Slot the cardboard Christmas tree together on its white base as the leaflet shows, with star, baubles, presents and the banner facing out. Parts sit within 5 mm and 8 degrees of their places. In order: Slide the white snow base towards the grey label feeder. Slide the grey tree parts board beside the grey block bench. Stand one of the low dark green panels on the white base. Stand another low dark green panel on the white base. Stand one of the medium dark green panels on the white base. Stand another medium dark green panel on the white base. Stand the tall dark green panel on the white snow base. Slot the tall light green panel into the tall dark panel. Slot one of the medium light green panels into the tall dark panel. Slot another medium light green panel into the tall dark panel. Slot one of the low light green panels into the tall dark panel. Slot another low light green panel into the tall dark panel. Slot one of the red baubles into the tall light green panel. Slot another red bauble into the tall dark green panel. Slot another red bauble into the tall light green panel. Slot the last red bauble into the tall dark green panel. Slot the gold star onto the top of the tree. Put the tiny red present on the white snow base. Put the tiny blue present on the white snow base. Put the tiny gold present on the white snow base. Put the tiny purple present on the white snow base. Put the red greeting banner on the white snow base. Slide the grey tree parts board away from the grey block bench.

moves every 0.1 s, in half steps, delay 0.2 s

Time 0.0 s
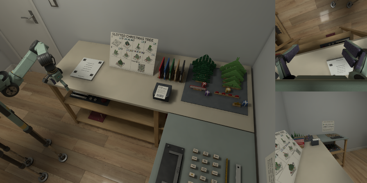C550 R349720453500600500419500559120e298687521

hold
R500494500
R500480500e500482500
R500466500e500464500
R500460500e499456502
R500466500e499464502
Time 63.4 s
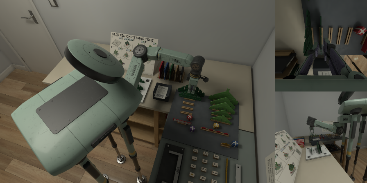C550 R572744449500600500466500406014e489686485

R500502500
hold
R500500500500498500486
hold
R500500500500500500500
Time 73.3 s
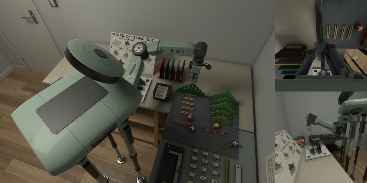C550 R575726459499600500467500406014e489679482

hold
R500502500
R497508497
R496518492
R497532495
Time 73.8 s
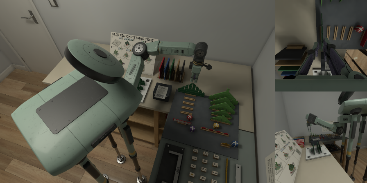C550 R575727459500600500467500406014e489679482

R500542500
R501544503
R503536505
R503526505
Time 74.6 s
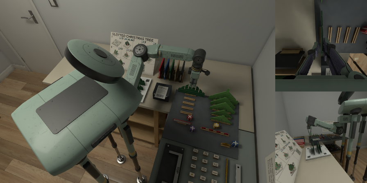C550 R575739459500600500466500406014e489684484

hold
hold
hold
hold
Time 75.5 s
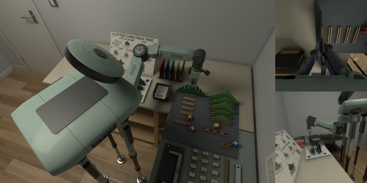C550 R575739459500600500466500406002e489684484

R494440500
R484428503
R461426510
R435432518
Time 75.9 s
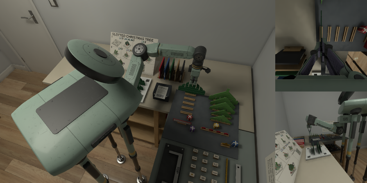C550 R574729459500600500466500406002e487679482

R414444524
R401458526
R394468528
R391474529
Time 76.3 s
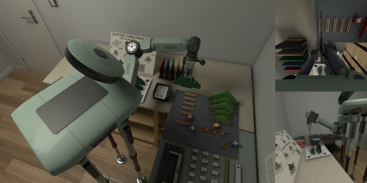C550 R560716463501600500467501406002e471675483

R389482528
R389490528
R387494530499498502500
R389498530
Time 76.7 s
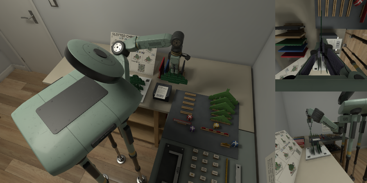C550 R537711469501600500466501406002e448676484

R389504530
R387508530e389516461
R389512530e389508448
R392514527e395500435
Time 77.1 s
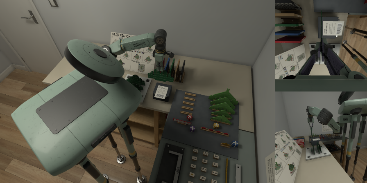C550 R516711475501600501467501406002e432681481

R391522529e401514435
R391530529e405514426
R398540527e415520427
R406550523e426514425
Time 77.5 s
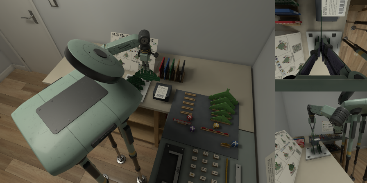C550 R493714481501600500467500406002e408683468

R424562519e441522438
R449566515500498500500e461516453
R474558508e478500465
R491540501e492492480
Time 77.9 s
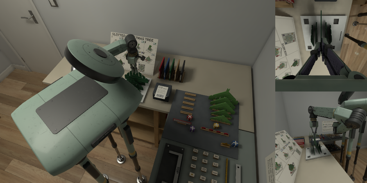C550 R473724486500600500467500405002e392687453

R498520499
R500506500500500500500
hold
hold
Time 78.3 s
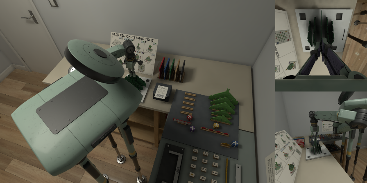C550 R470734487500600500468500405002e389688449

R502500501
R501504503497500501500
R503506505495500503500
R504508506494500504500
R504508506494500504500
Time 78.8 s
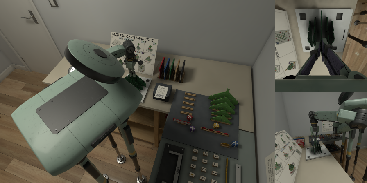C550 R470734487500600499468499405002e389688449

R503506503
R502506501
R500506500
hold
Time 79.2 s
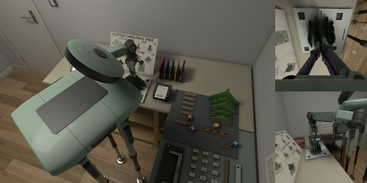C550 R471736488497600495468495405002e392687452

R501502503
R503502505
R502502507
R502502507
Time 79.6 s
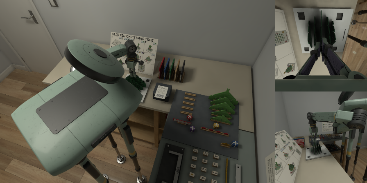C550 R471736488498600495468495405002e391688452

R502502507
hold
R499502502503500499500
R497504495505500497500
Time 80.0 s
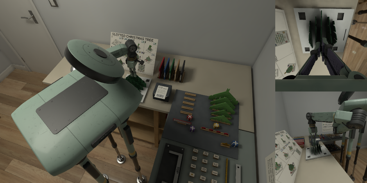C550 R471737489497600495468494405002e392688453

R496506492508500496500
R494506492508500496500
R496504492505500497500
R496506492503500497500
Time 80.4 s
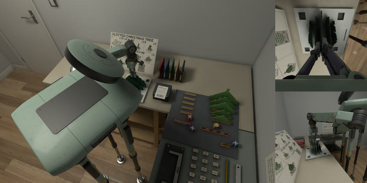C550 R471737489499600497468497405002e391688452

R497506495
R499506497
R500504500
R500504500500500500510
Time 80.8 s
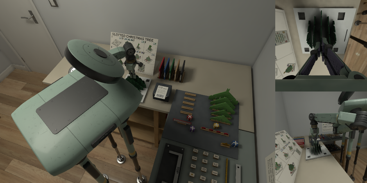C550 R470739487501600500468500405002e388690449

R500502500500500500503
hold
hold
hold
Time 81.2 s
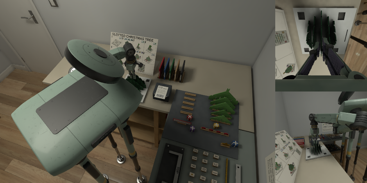C550 R470739487501600500468500405010e388690449

hold
hold
R500484500
R500466500
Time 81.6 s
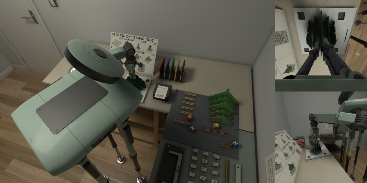C550 R470739487501600500468500405008e388690449

R503452499
R509448499500500500506
R527452496
R549458493500498500500
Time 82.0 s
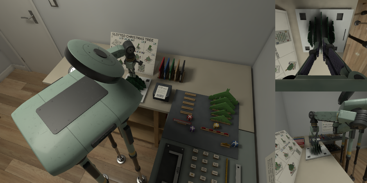C550 R470733487501600500468500405008e389688449

R573464489e549470548
R591470486500498500500e566482568
R602476486500498500500e578494581
R602482484e584496577
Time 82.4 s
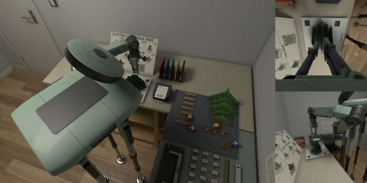C550 R480724486501600500469500405014e396681455

R605486482500498500500e589484563
R605488482
R602492484e592486547
R602494484499498497500e597502551
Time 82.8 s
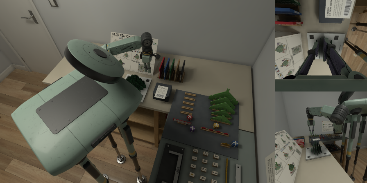C550 R504719482499600500470500404014e420676473

R604496484e598498541
R604498484501498498500e601488527
R594500485e594506527
R582502487501498498500e584518526
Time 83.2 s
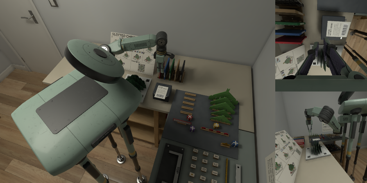C550 R526718478500600499471499404014e441675481

R559506492e560512516
R537504496
R518502497503498499500
hold
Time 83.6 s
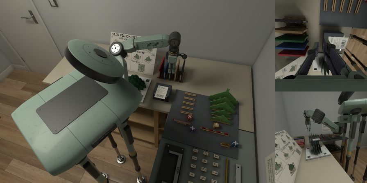C550 R541718476500600499473499404014e454677485

hold
hold
B500500499
B501501489
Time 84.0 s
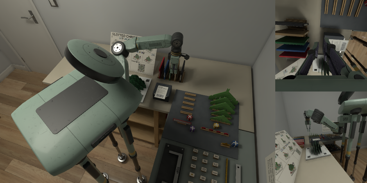C550 R543718475500600500473500404014e456677485

B502502473
B504503459
B504504456
B503503467
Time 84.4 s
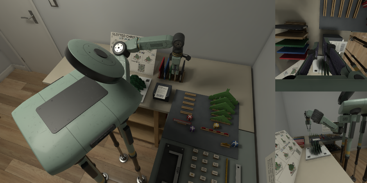C550 R547718472500600500470500405014e459677484

R497500501 B501501484
hold
hold
hold
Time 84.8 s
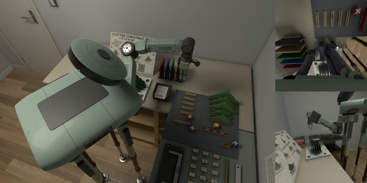C550 R557718461500600501461500408014e471677482

hold
hold
R514498496
R533496490500498500500
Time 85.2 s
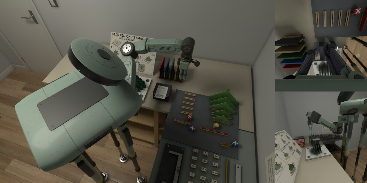C550 R557718461500600500461500408014e471677482

R558498484
R579500478500498500500
R594502472500498500500
R604504467
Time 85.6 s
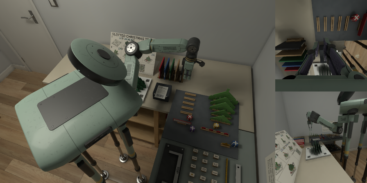C550 R565718459500600500462500407014e478676481

R608504468501498498500
R609506469
R608506468
R606506468501498498500
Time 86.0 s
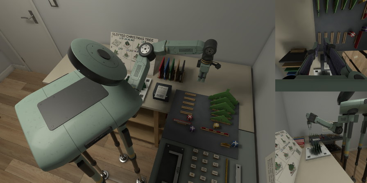C550 R588718452499600500463500407014e499676475

R608508468
R607510470
R601510470503498499500
R587510474
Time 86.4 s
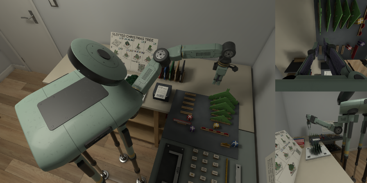C550 R613720445499600499464499407014e527680458

R565510482
R541510491501498496500
R520506496
hold
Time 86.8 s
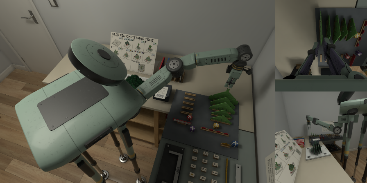C550 R626722440499600500465500406014e539683445

hold
R500500500500500500500
hold
hold
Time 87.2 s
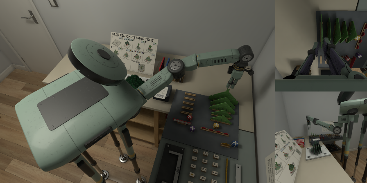C550 R628722440500600500466500406014e541684442

R497508495
R497516491
R498526493
R501534498
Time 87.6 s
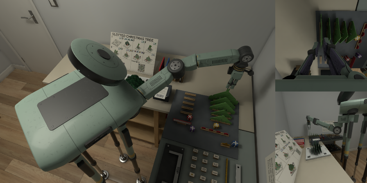C550 R628723439500600500466500406014e540684443

R501534504
R502532507
R501524509
R502514507
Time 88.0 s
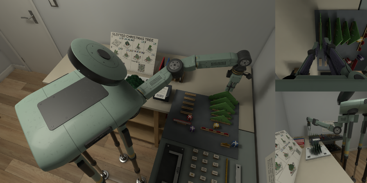C550 R628730439500600500466500406014e540687446

hold
hold
R500500500500500500486
hold
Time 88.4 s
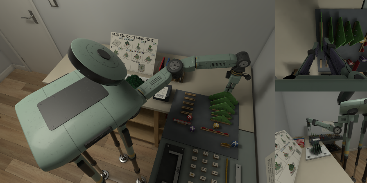C550 R628733440500600500466500406014e540688447

hold
hold
hold
hold
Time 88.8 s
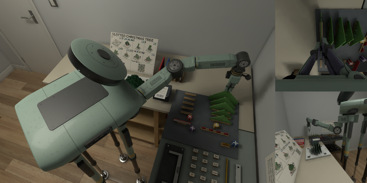C550 R628733440500600500466500406002e540688447

hold
hold
R500482500
R500460500500502500500
R496432501500510500500
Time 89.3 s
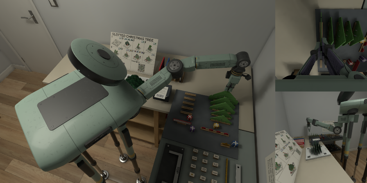C550 R628733440500600500466500406002e540688447

R489414503500520500500
R470406509500530500500
R451408515500536500500
R431420523500538500500
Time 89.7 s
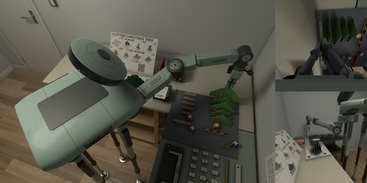C550 R627720441500600500459500409002e540683443

R417428527500538500500
R406440530499538502500
R403448531499538502500
R403460533497538501500
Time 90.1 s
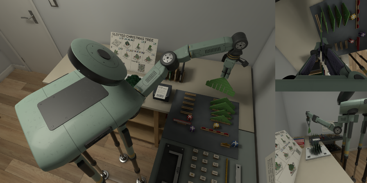C550 R614703445501600501436501423002e529674451

R401466532498540499500
R411476527499538497500
R425484523499538497500
R443492519498536499500
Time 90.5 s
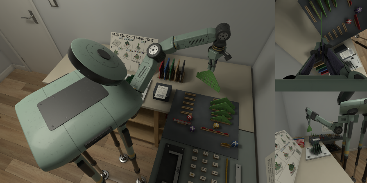C550 R593693452502600500417502444002e510668464

R461498515500532500500
R478502508499524502500
R491502503499516502500
hold
